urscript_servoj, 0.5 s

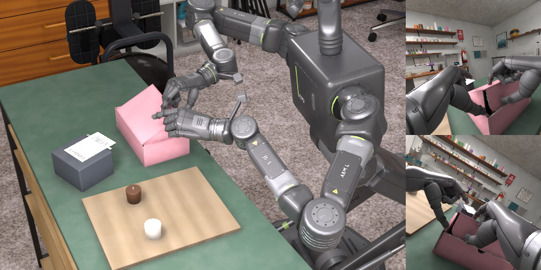R joints 110 43 -97 136 16 -70 101, 501 -35 106, 55 33 -76, 77 16 62, 27, tips 15 18 124, 15 76 125, 6 43 73, -10 40 66, -21 39 59. L joints 74 48 -64 130 14 -46 93, 517 27 114, 43 -68 -60, -78 6 -62, 58, tips 16 2 125, 15 -99 125, 6 -43 74, -10 -40 66, -22 -39 60. Torso joints 169. Base. Camera 776 1286 988, -22 -79 -58, -96 27 0
servoj([1.9155, 0.7538, -1.7007, 2.3761, 0.2858, -1.2149, 1.7591]) # right
rq_move(184) # right
set_thumb([0.015, 0.018, 0.124]) # right
set_index([0.015, 0.076, 0.125]) # right
set_middle([0.006, 0.043, 0.073]) # right
set_ring([-0.010, 0.040, 0.066]) # right
set_little([-0.021, 0.039, 0.059]) # right
servoj([1.2868, 0.8426, -1.1132, 2.2756, 0.2487, -0.8066, 1.6169]) # left
rq_move(102) # left
set_thumb([0.016, 0.002, 0.125]) # left
set_index([0.015, -0.099, 0.125]) # left
set_middle([0.006, -0.043, 0.074]) # left
set_ring([-0.010, -0.040, 0.066]) # left
set_little([-0.022, -0.039, 0.060]) # left
set_torso([0.169])
set_base([0.000, 0.000, 0.0000])

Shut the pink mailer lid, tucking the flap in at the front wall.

servoj([2.0191, 0.7464, -1.6944, 2.3211, 0.7083, -1.1622, 1.6651]) # right
rq_move(187) # right
set_index([0.015, 0.075, 0.125]) # right
set_middle([0.006, 0.044, 0.075]) # right
set_little([-0.021, 0.040, 0.059]) # right
servoj([1.2800, 0.8434, -1.1346, 2.2737, 0.2176, -0.8005, 1.6268]) # left
rq_move(58) # left
set_thumb([0.003, 0.017, 0.118]) # left
set_middle([0.006, -0.044, 0.073]) # left
set_little([-0.021, -0.038, 0.059]) # left
set_base([0.000, 0.000, -0.0002])
